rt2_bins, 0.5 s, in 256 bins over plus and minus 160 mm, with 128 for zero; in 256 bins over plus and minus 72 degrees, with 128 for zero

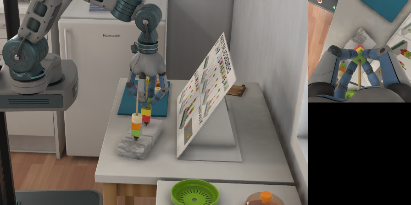R 417 -264 128, 0 0 -100, 93 -37 -1, 22, tips 0 -21 157, 21 0 157, 0 20 157, -20 0 157. Base. Camera 337 -1705 810, 6 90 -43, 100 -6 2

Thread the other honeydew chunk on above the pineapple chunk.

0 128 128 123 128 128 128 216 128 123 129 135 128 130 128 135 130 122 128 130 128 128 128
